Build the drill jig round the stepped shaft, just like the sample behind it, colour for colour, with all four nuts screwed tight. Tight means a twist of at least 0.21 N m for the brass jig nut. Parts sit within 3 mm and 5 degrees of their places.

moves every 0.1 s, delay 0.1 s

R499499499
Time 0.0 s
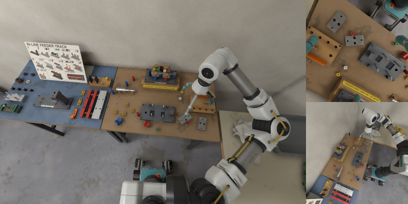C563 R560670336500600500400500506175t500404700i583548700m417548700e624636290

R499497499
R499492498e501495497
R498485498e500488496
R498479497501500500500e500482495
R498474498e499480495
R499475499e499481496
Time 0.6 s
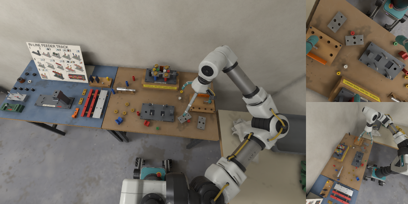C563 R560669340500600500400500506175t500404700i583548700m417548700e624635293

R499474499e499479496
R499473498e499476495
R498472498e499474495
R498473500e500474495
R498472500e499474496
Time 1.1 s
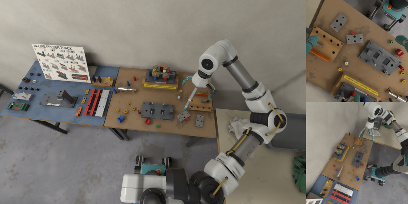C563 R560668347500600500400500506175t500404700i583548700m417548700e623634299

R499473500e500475496
R499473499e500475496
R499473499e500475496
R499475499e500478497
R499476499e501479497
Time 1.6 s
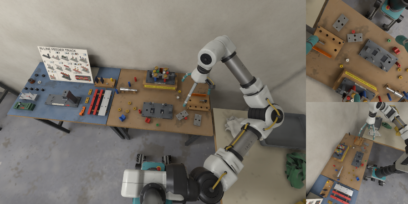C563 R561668353500600500400500506175t500404700i583548700m417548700e623634303

R499476499e501477497
R499473499e501474497
R498472499e501473497
R498472499e501473498
R498472499e501474498
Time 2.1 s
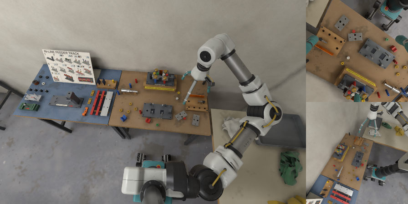C563 R561668356500600500400500506175t500404700i583548700m417548700e622634306

R499471499e501473498
R499471499e501473498
R499475499e502475498
R498481499e503480497
R498488499e502487498
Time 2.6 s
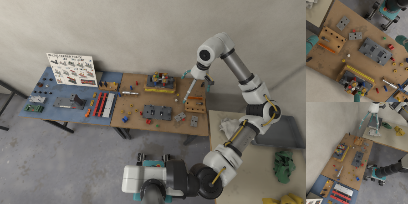C563 R561669358500600500400500506175t500404700i583548700m417548700e622635307

R499494499
hold
hold
hold
hold
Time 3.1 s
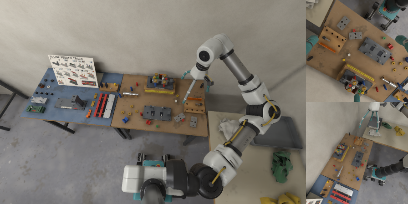C563 R561670358500600501400500506175t500404700i583548700m417548700e623636307

Rt500505500i496498500m504498500
Rt500510500i491495500m509495500e502497497
Rt500512500i490494500m510494500
Rt500511500i491495500m509495500
R498499498500500500500t500511500i491495500m509495500
R498499499t500511500i491495500m509495500
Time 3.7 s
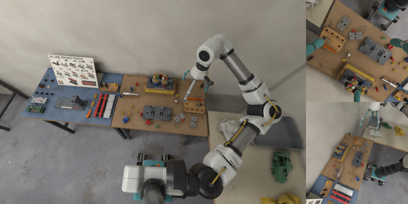C563 R561670358500600500400500506149t500420700i570541700m430541700e623635307

Rt500511500i491495500m509495500
Rt500511500i491494500m509494500
Rt500511500i490494500m510494500
Rt500511500i490494500m510494500
Rt500511500i490495500m510495500
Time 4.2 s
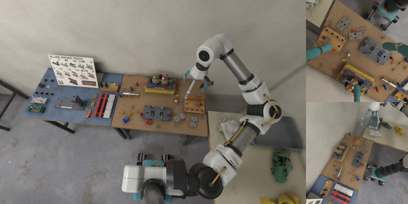C563 R561670358500600500400500506113t500438700i555531700m445531700e623635307

Rt500511500i490495500m510495500
Rt500511500i490494500m510494500
Rt500512500i490494500m510494500
Rt500512500i490494500m510494500
Rt500512500i490494500m510494500
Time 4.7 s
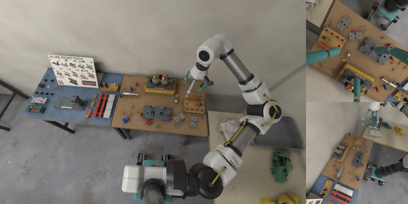C563 R561670358500600500400500506075t500458700i539522700m461522700e623635307

Rt500505500i490494500m510494500
Rt500505500i495497500m505497500
Rt500503499i498499499m502499499
Rt500510498i491495498m509495498
Rt500501500i498499500m502499500
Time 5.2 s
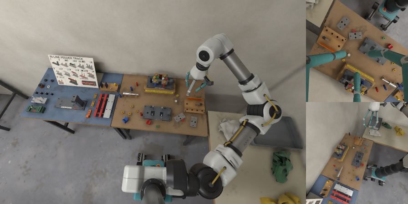C563 R561670358500600500400500506052t500469699i528516699m472516699e623635307

hold
hold
hold
hold
R498498497
R497497497
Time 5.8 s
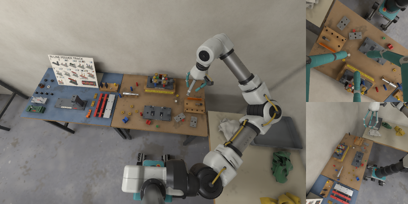C563 R561670358500600500400500506049t500469700i526515700m473515700e623635307

hold
R498498498
hold
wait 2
R496500499500499500500
R491502499499497502500
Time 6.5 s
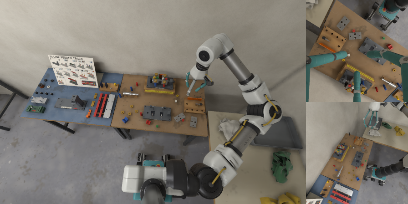C563 R560670357500600500400500506049t500469700i527515700m473515700e622635307

R484506499498495504500e501503500
R477509498498493507500e500504501
R469513497498490510500e500508502
R460515495497488513500e499512504
R452518494496486516500e497514506
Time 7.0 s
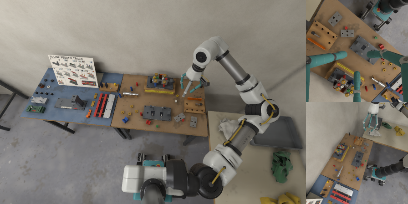C563 R550674357489599497401489494049t500469700i527515700m473515700e621637309

R445519492495484519500e496516507
R439518489495484522500e496518507
R433516486495484526500e496521507
R428513484495485529500e494523508
R424510483494486531500e493527509
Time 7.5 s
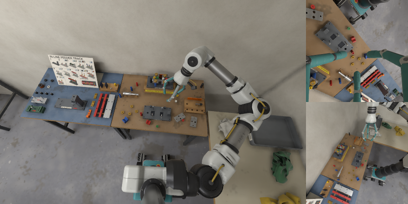C563 R522682351460590483414457474049t500469700i527515700m473515700e618644313

R421506483493488534500e492529510
R420501484493492536500e491532509
R421497488492496537500e491536507
R424493494492501537500e489537507
R428493502491506537500e488539506
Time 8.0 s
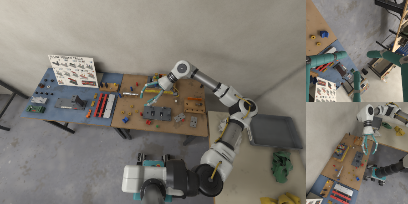C563 R486680345424557469450418472049t500469700i527515700m473515700e612656318

R432496512490512535500e488541504
R438503521489517531500e488543502
R445514531487522526500e487546500
R451526538486526520500e486546498
R455532543485529514500e482542500
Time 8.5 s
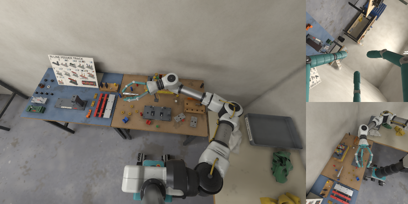C563 R459680356402515484486401494049t500469700i527515700m473515700e606673321

R454524545485529508500e477529505
R451511544485528503500e470513513
R449504539484526497500e464500519
R450512530483523491500e461493521
R454523519483520486500e461490520
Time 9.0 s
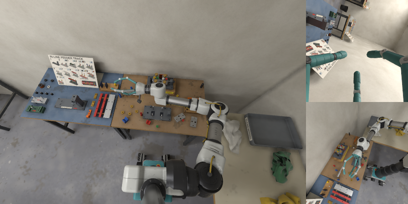C563 R439687377403512520493403521049t500469700i527515700m473515700e592678327

R459532505483517481500e460487519
R466529496485514477500e460482518
R472514488488511476500e462475517
R478502479490506475500e463467516
R484496467491502473500e464463514
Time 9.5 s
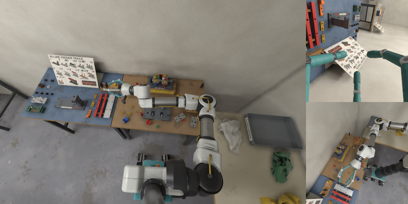C563 R426698377416545531471415544049t500469700i527515700m473515700e575670334

R491499456492498471500e464461512
R499506454492496470500e465466509
R507518463491498470500e466477506
R514528479490502471500e466492503
R519536492490506472500e467503501
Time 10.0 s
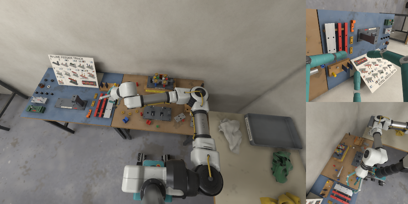C563 R428705361442578521439441553049t500469700i527515700m473515700e561659339

R521537497490507474500e469509500
R522534495490507475500e470511499
R522528492490506477500e472508499
R520522489491504479500e474507498
R519518488492503481500e477509497
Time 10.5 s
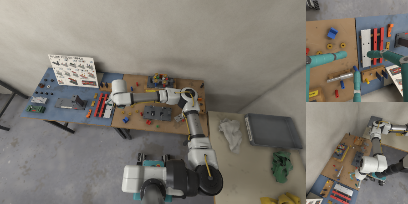C563 R440720358475596512429473565049t500469700i527515700m473515700e549663338

R517514487492502483500e479508497
R515510488493501485500e481506497
R512507489494501487500e485505497
R509505491496500490500e486503498
R507504492497500492500e490503498
